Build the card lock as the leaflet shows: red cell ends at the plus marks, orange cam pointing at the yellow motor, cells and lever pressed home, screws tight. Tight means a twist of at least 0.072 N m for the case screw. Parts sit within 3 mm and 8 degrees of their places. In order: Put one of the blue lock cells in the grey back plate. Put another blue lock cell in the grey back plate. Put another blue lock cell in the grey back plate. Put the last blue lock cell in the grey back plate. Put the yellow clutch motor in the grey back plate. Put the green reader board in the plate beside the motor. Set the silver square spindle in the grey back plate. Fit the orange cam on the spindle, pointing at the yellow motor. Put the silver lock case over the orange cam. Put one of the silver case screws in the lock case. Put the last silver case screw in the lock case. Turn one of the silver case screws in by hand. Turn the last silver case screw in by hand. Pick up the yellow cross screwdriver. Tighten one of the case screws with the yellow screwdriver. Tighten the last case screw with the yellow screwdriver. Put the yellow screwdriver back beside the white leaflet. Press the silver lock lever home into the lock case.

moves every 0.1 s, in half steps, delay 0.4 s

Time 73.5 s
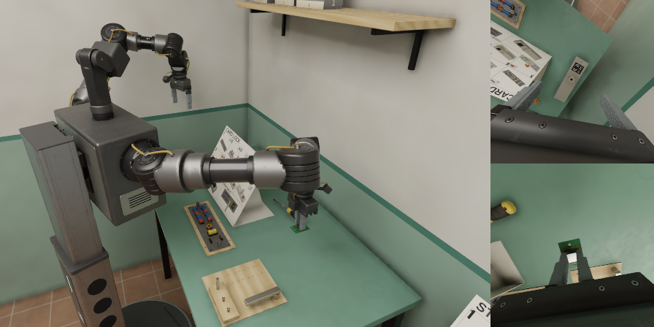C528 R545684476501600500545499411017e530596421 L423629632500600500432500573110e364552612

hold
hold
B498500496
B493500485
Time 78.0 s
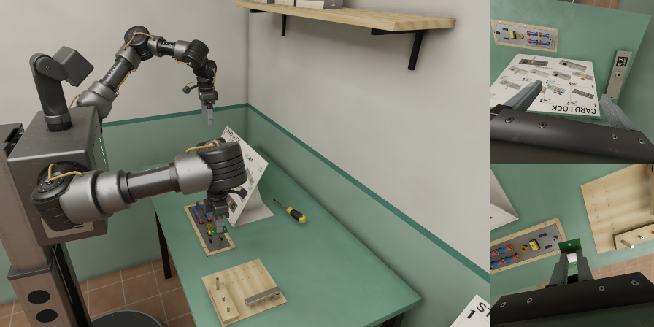C528 R476686477500600500533500406017e486593422 L458629586500600500469500595110e396552592

R500552504
R500528500
hold
R500502500
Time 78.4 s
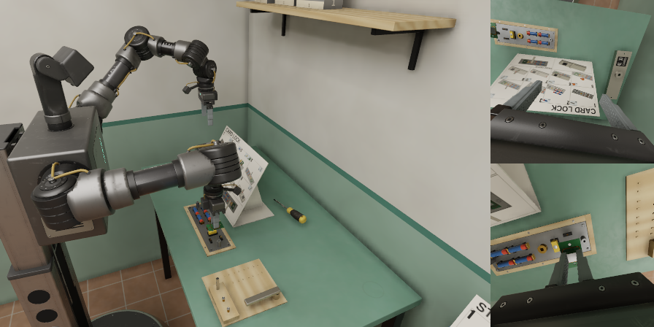C528 R471699494500600499540499408017e482603440 L458629586500600500469500595110e396552592

R499500498
hold
hold
R500500500
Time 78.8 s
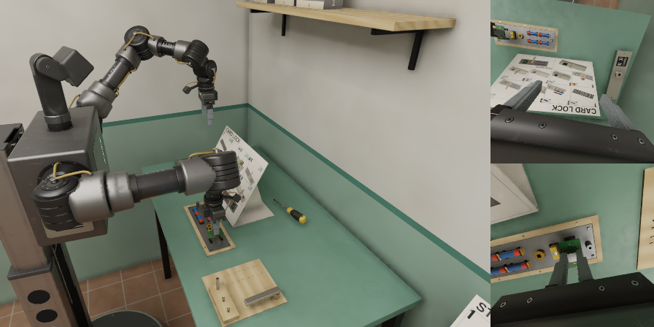C528 R471706495500600500541500409017e482609442 L458629586500600500469500595110e396552592

hold
hold
R501504502
R503510501
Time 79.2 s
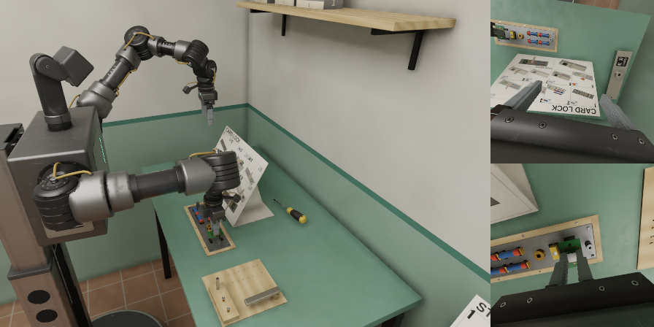C528 R471706494500600500541500409017e482609442 L458629586500600500469500595110e396552592

R503518501
R500522500
R500522500e498510505
R500518500
R500514500
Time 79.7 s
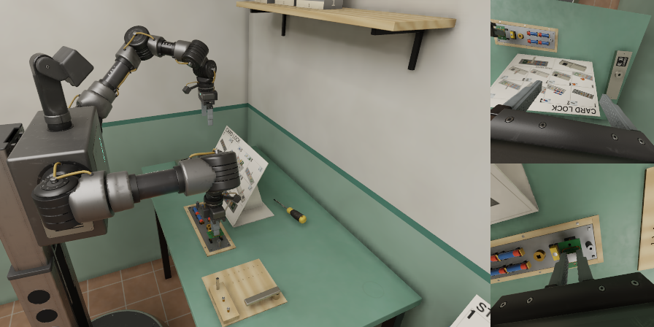C528 R471707495500600500541500409017e482610442 L458629586500600500469500595110e396552592

R499512498
R499508498
R499506498
hold
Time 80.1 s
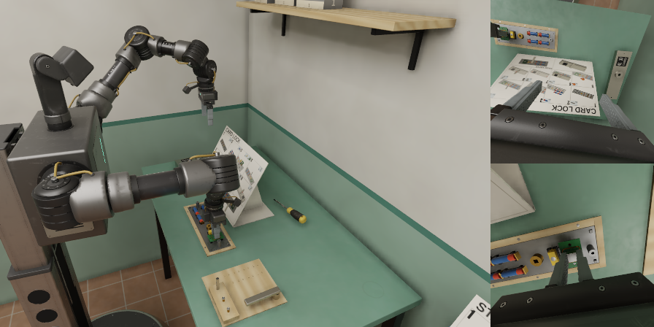C528 R472711495500600500541500409017e482612443 L458629586500600500469500595110e396552592

hold
R500500500
hold
hold
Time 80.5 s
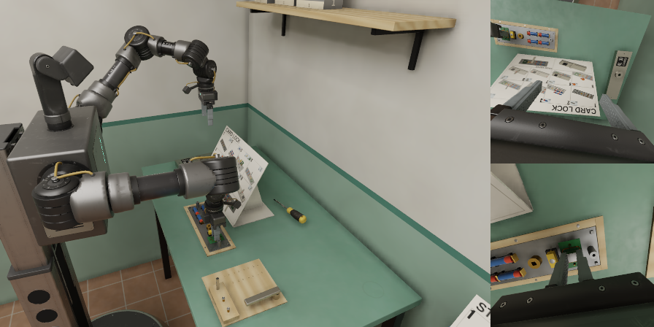C528 R471713495500600500541500409017e482613443 L458629586500600500469500595110e396552592

R500500500500500500510
R500500500500500500509
hold
hold
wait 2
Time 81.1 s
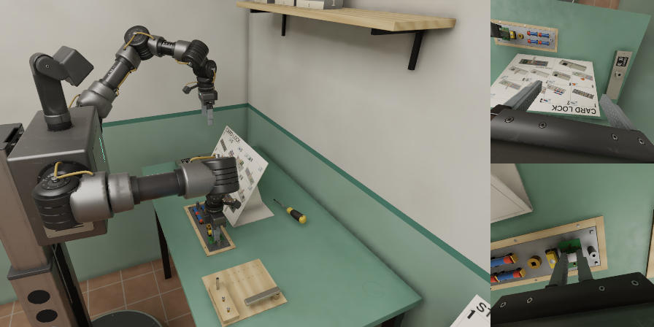C528 R471713495500600500541500409024e482613443 L458629586500600500469500595110e396552592

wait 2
R500486500
R501470497500500500496
R501444487
R503426466
R506428432
R511444398
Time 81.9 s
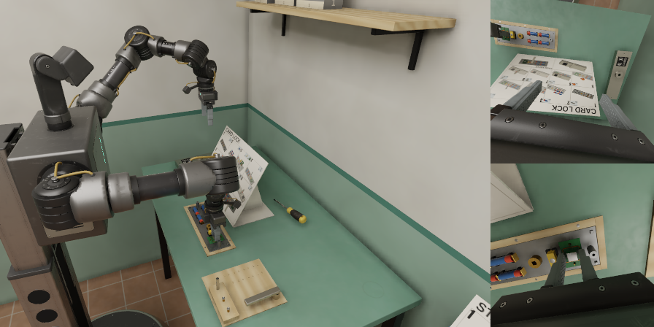C528 R471712495500600500541500409026e482613443 L458629586500600500469500595110e396552592

R514468373e523462378
R515484366
R514496362
R514498362
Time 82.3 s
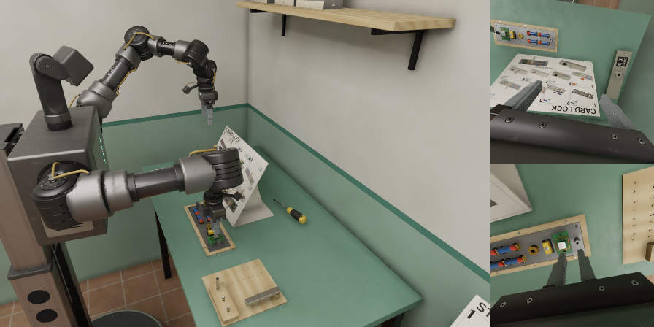C528 R472699486500600500541500409022e484604435 L458629586500600500469500595110e396552592

R512500363
R513500371
R510502400
R506502432e484498435
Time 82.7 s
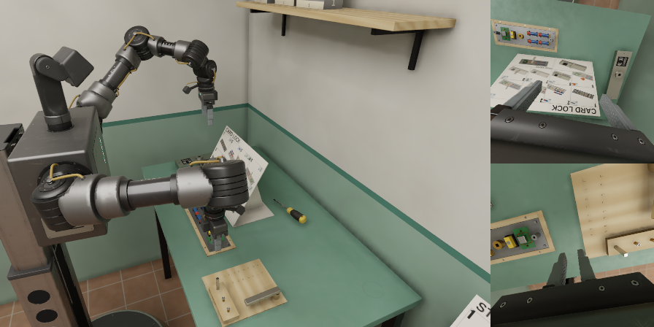C528 R475696459500600500541500409022e488599410 L458629586500600500469500595110e396552592

R502504469e492496471
R501504491
R502504499
hold
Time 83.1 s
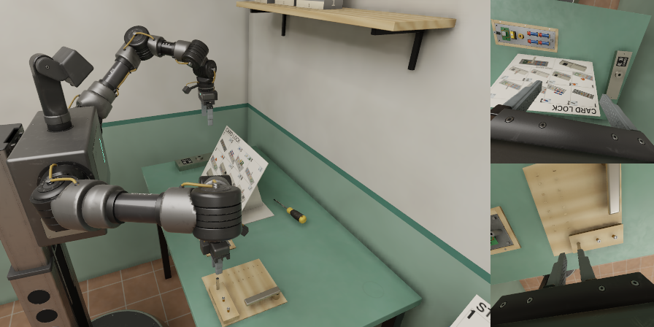C528 R478696437500600500541500409022e485599384 L458629585500600500469500595110e396552592

R499502498
hold
hold
hold
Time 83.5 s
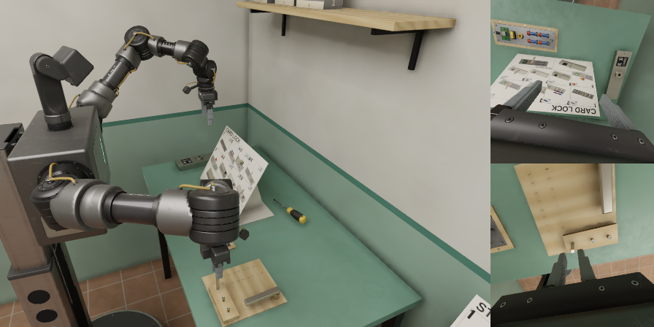C528 R478696434500600500541500409022e484599381 L458629586500600500469500595110e396552592

hold
hold
R500508500
R500516500
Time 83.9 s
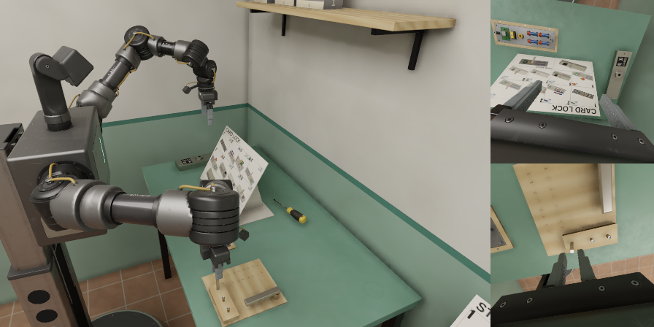C528 R478697434500600500541500409022e484599381 L458629586500600500469500595110e396552592

R500530500
R501540502
R500538500
R500528500
R498516501
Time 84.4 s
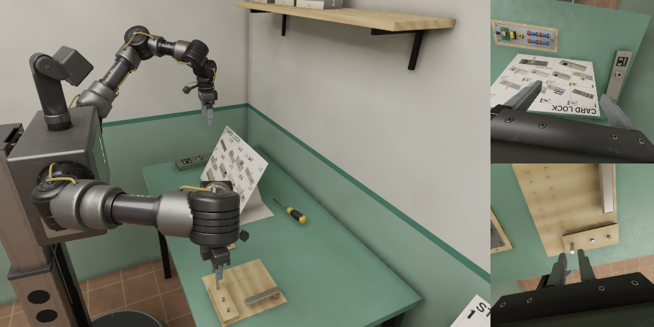C528 R478698434500600500541500409022e484600381 L458629586500600500469500595110e396552592

hold
R500502500
hold
hold
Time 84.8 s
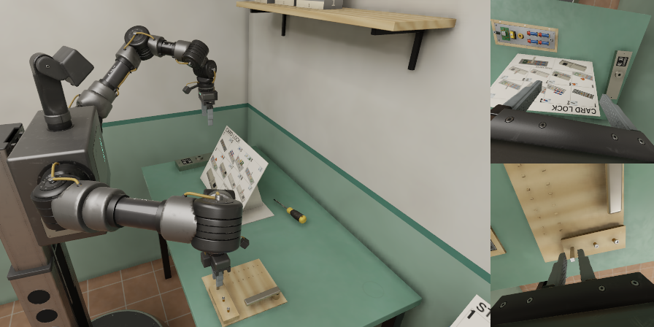C528 R478705434500600500541500409022e485606382 L458629586500600500469500595110e396552592

hold
R498500501500500500478
hold
hold
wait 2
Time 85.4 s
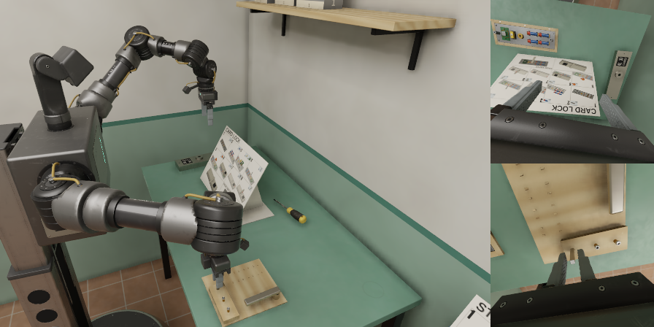C528 R478706434500600500541500409022e485607382 L458629586500600500469500595110e396552592

hold
R500492500
R500478500
R499464507
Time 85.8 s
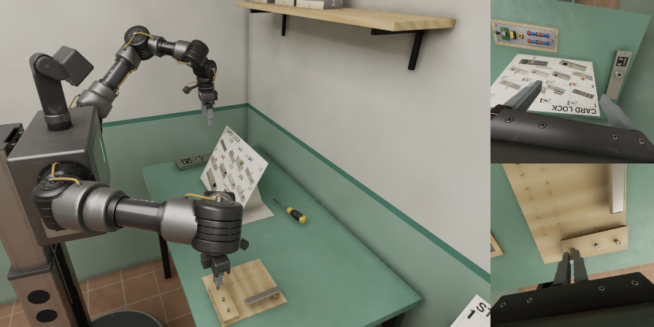C528 R478706434500600500541500409007e485607382 L458629586500600500469500595110e396552592

R497454519
R490458554
R484474596e517476599
R477492627e519490635
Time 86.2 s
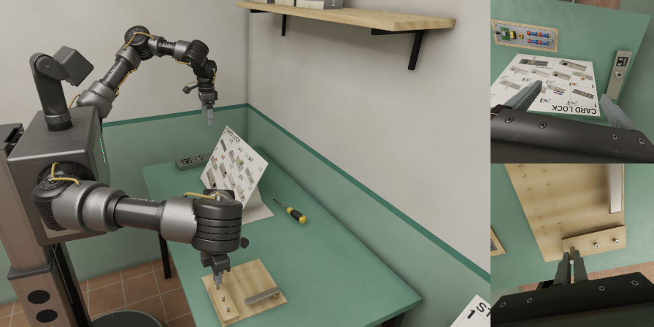C528 R478703434500600500541500409007e485605382 L458629586500600500469500595110e396552592

R475498643e513498644
R474498645e502504644
R471500644e490504643
R472498642
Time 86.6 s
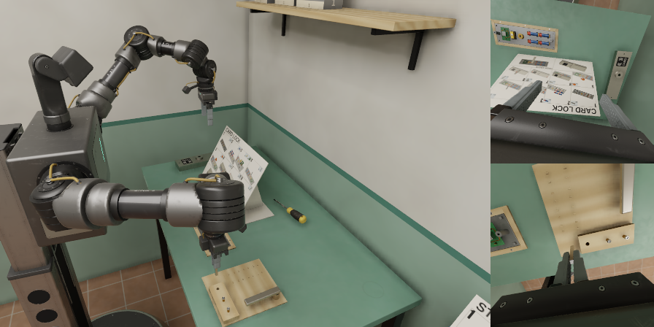C528 R476697447500600500541500409007e486600391 L458629585500600500469500595110e396552592

R472500642
R474498641
R473500639
R478500618
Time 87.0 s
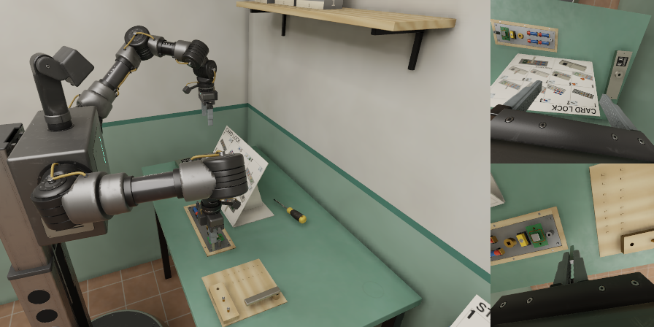C528 R470697476500600499541499409007e487600421 L458629586500600500469500595110e396552592

R483502585
R491502547
R497502519
R502502504
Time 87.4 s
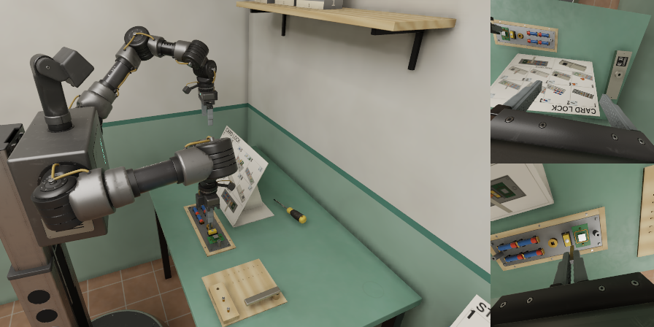C528 R465697503499600499541500409007e480602447 L458629586500600500469500595110e396552592

hold
R501502497
hold
hold
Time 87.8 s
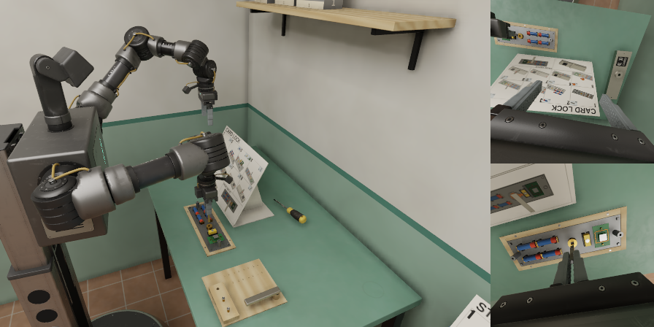C528 R463697512500600500541500409007e474604458 L458629586500600500469500595110e396552592

R500500500
hold
hold
hold
hold
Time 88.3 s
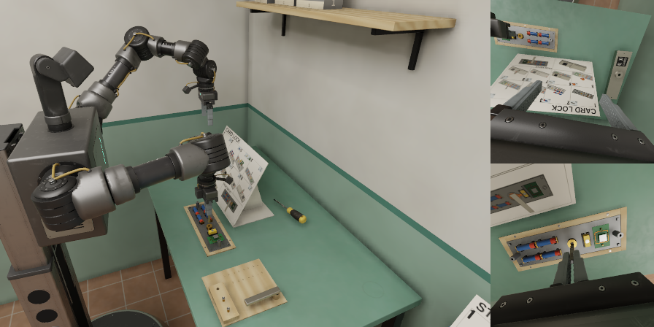C528 R464698512500600500541500409007e474604457 L458629586500600500469500595110e396552592

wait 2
R499506498
R497514499
R497520499
R500522500
R500520500
R500518500502500499500
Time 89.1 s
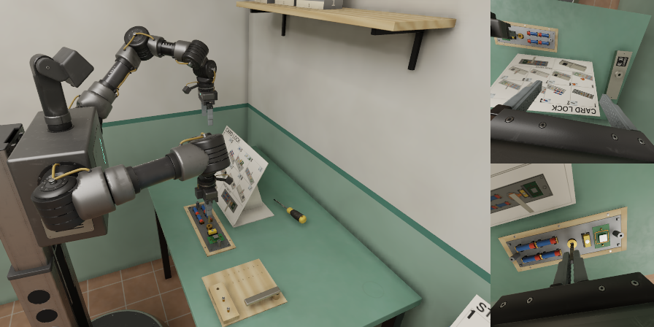C528 R464698512500600500541500409007e474604457 L458629586500600500469500595110e396552592

R500516500
R500516500
R500512500
R500508500
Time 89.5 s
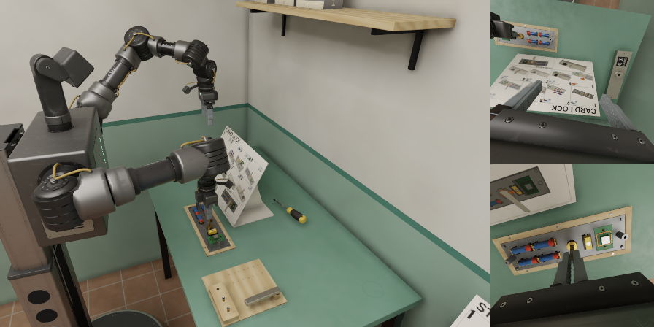C528 R463703512500600500541500409007e474607458 L458629586500600500469500595110e396552592

hold
hold
R499500498500500500511
hold
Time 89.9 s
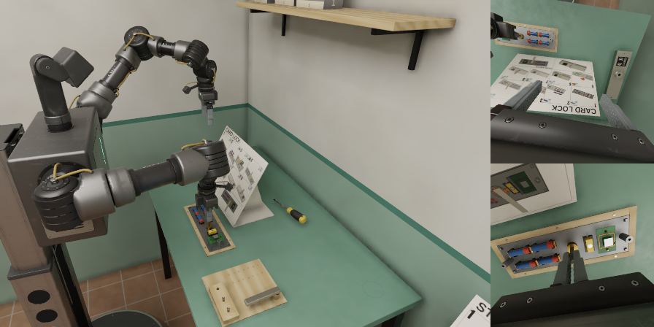C528 R463705512500600500541500409007e474610458 L458629586500600500469500595110e396552592

hold
R500500500
hold
hold
R500486500e502482499
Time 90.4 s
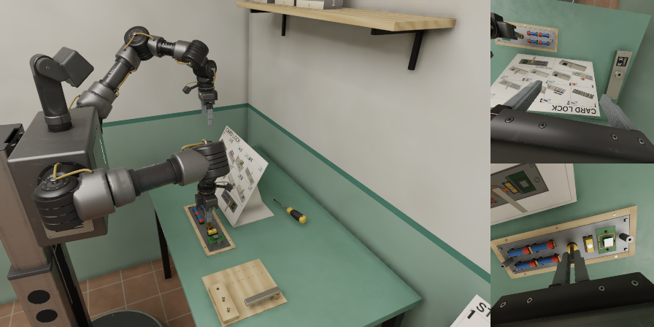C528 R463706512500600500541500409017e474610458 L458629586500600500469500595110e396552592

R499470498
R501438493
R504416479
R514412446500502500500
R520432414e529426419
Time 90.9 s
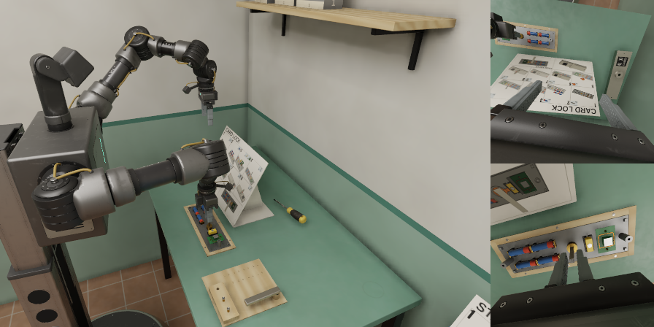C528 R464704512500600500541500409018e474609458 L458629586500600500469500595110e396552592

R528456386501504502500e533436397
R532476370
R532492363499504503500
R532498363498504501500
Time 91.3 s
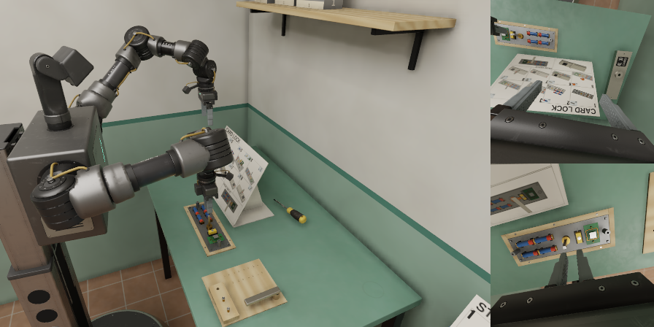C528 R465689505501600500540500409018e477598452 L458629586500600500469500595110e396552592

R531500368498504501500
R529500373498504501500e509494375
R526500392e501496393
R519500416500502500500e496498417
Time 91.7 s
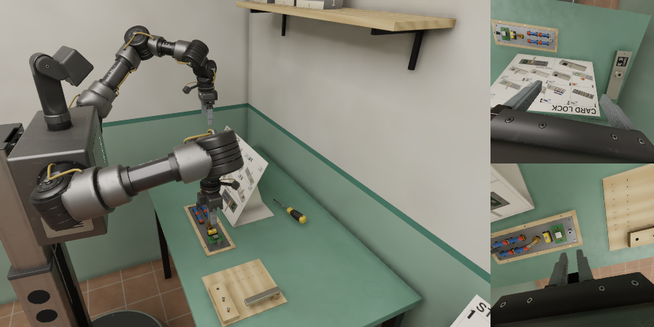C528 R471685480500600501538501408018e484590429 L458629586500600500469500595110e396552592

R513500447e496498448
R506500474
R502500490
hold
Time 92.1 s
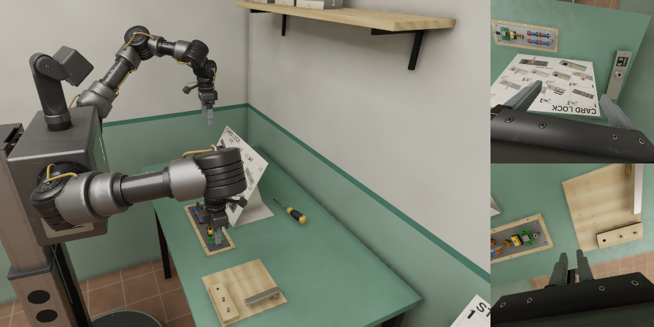C528 R477685457500600501536501407018e486589405 L458629585500600500469500595110e396552592

hold
hold
B501500500
B507500498
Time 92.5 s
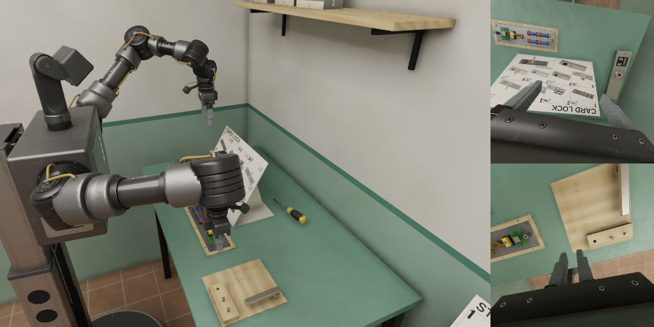C528 R478685452500600501536501407018e485589397 L458629586500600500469500595110e396552592

B518500496
B532500493
B544500490
B553499488
B559499487
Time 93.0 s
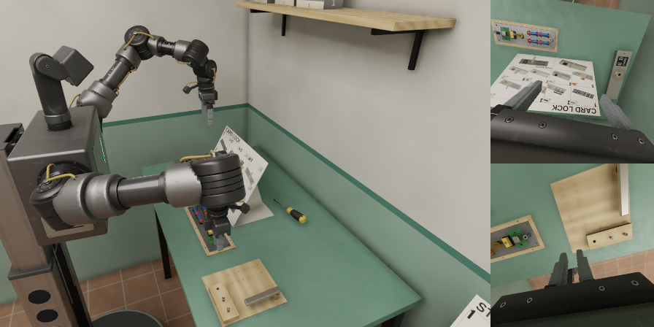C528 R479684452500600501536501407018e486589397 L459629586500600500469500595110e397552592

B563499487
B562499487
B558499487
B553500489
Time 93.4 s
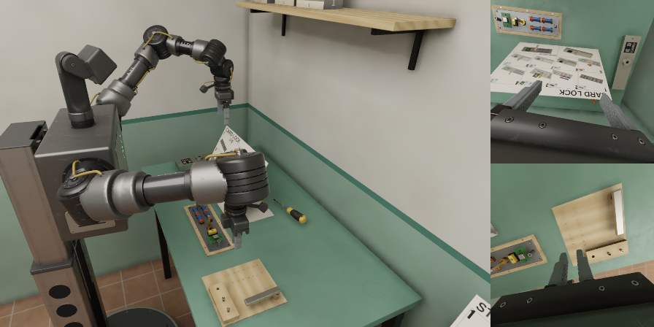C528 R495685454500600501533500406018e501589399 L479629588500600500472500596110e417552597

B545500491
B533500492
B520500495
hold
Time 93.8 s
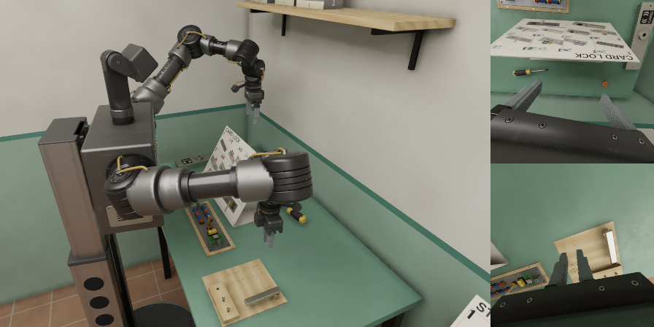C528 R521685456500600500529501404018e523589401 L510630591500600500475500597110e448552602

hold
hold
hold
hold
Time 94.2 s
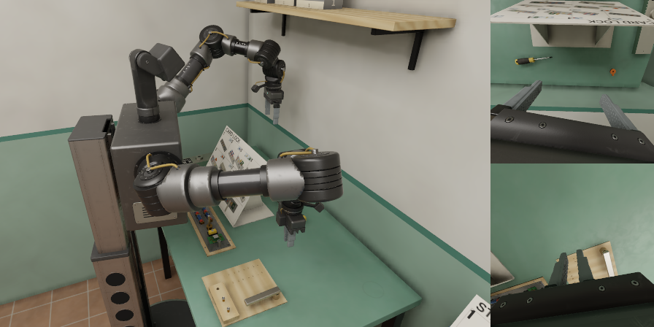C528 R535685457499600500527501404018e537589402 L528630592499600500478500597110e465552604

hold
hold
hold
hold
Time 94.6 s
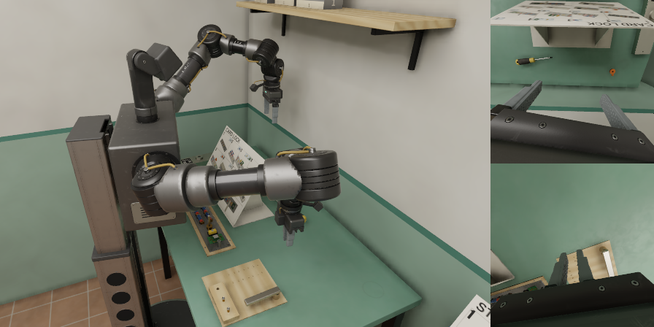C528 R534684457500600501527501404018e537589402 L526629592500600500477500597110e465552604

hold
hold
L497500514
L492500532500498500500
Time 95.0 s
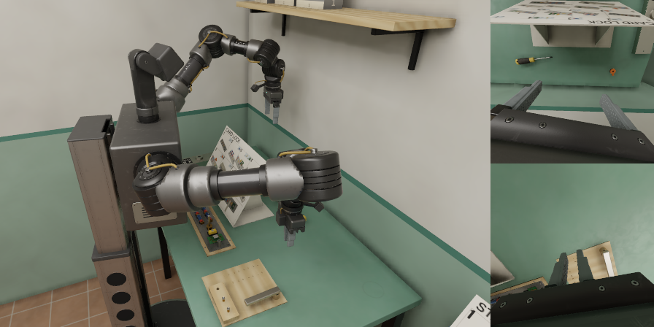C528 R534685457500600501527501404018e537589402 L527629592500600500477500597110e465552604

L482498570500494500500
L474500604500490500460
L468500630500488500460e465510536
L465502638500488500460e467512531
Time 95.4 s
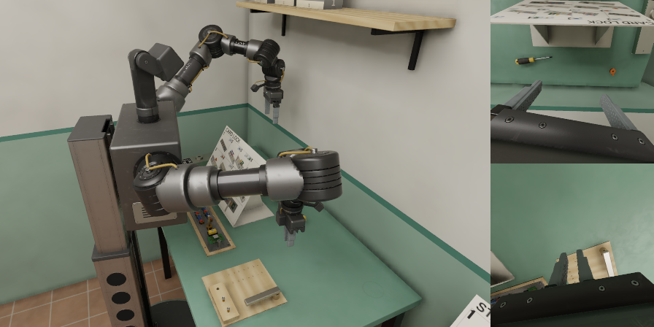C528 R535685457500600501527501404018e537589402 L527629593500600500478500597110e465552604

L466506638500486500460e478520531
L469518628502486499460e489536535
L472550614503486501469e494552544
L475588597503486501500
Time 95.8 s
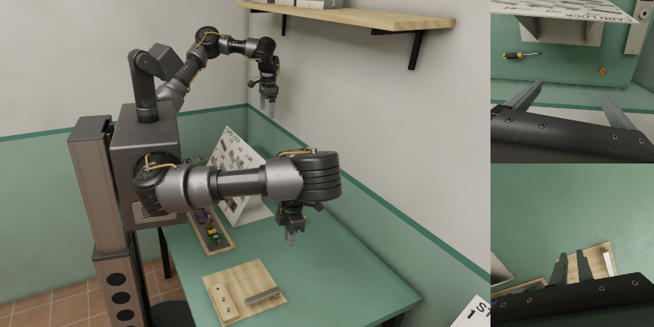C528 R534685457500600501527501404018e537589402 L522629611500600500472500596107e460554611

L481616575502484499500
L487632557502484499500
L492638538500484500500
L494640526500486500500e503598538
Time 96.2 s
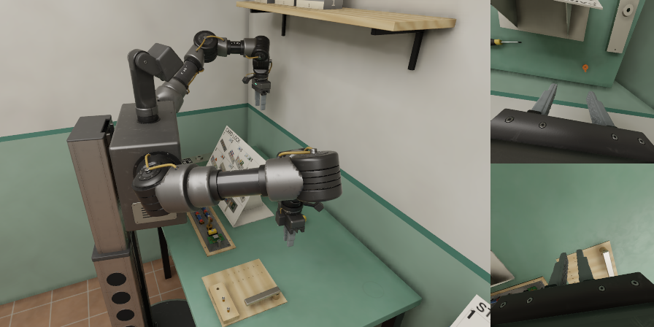C528 R534685457500600501527501404018e537589402 L516633636500600499463501593050e457561618

L497640519502486499500e503600533
L495644515502486499500e503602527
L498642510499486498500e506600519
L498636505499488498500e509598511
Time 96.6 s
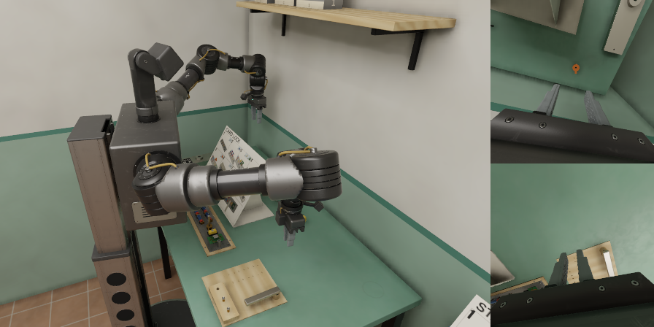C528 R534685457500600501527500404018e537589402 L513658649500600500454500589047e456576627

L501616502501490497500e509584505
L502592499502492499500e511568500
L502556499
L501530497
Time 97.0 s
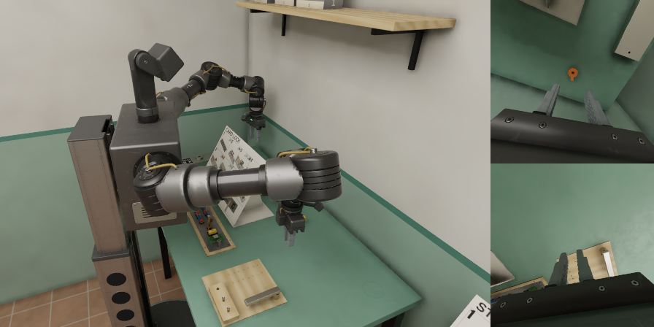C528 R534685457500600501527501404018e537589402 L512686652499600500446500584047e458596632

L501508497
L499502498
hold
hold
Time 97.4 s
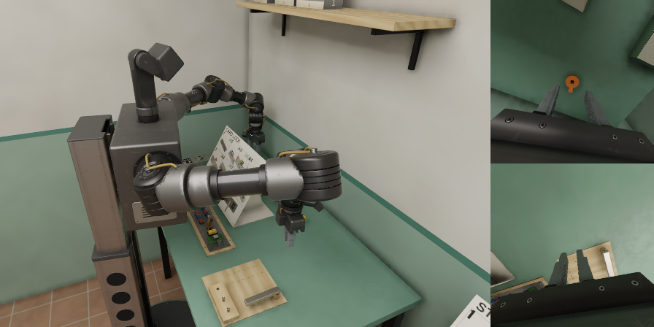C528 R534685457500600500527500404018e537589402 L512705653499600500441499581047e460610632

hold
L500500500
hold
hold
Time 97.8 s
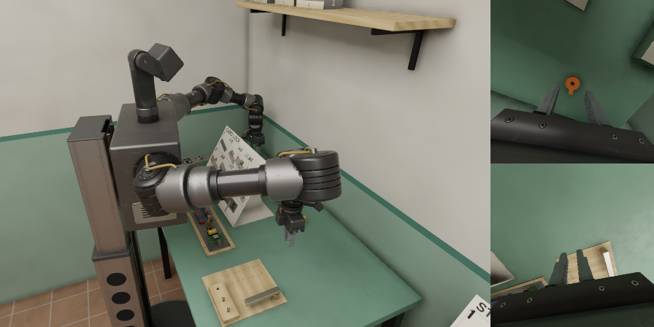C528 R534685457500600501527501404018e537589402 L512706652500600500441500581047e460610632

L499506498500498500500
L497516499499496498500
L497534499499494498500
L497546499500492500500
L500544500500494500500
L500530500
L500516500
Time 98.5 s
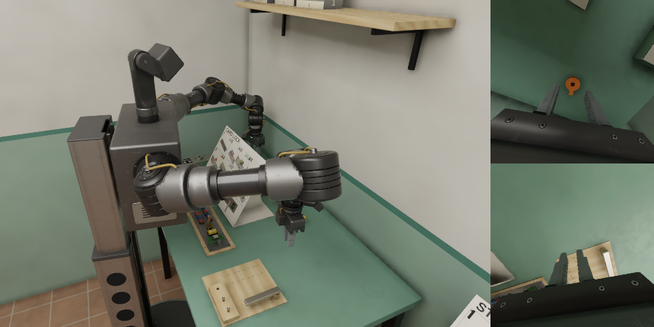C528 R534685457500600501527501404018e537589402 L512707652500600500440500580047e460611632

L500508500
hold
hold
hold
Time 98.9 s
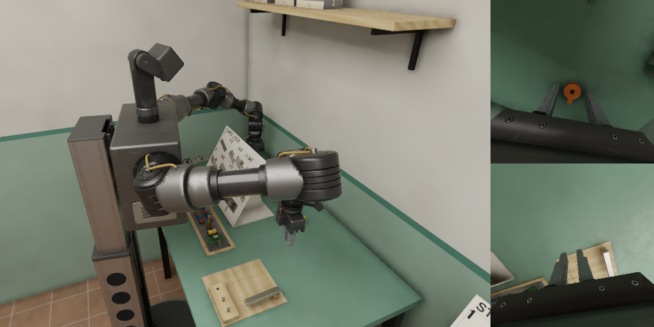C528 R535685457500600501527501404018e537589402 L511716652500600500437500578047e461616631

L499498498500500500460
L499498498500500500460
L500500500500500500460
L498500501500500500468
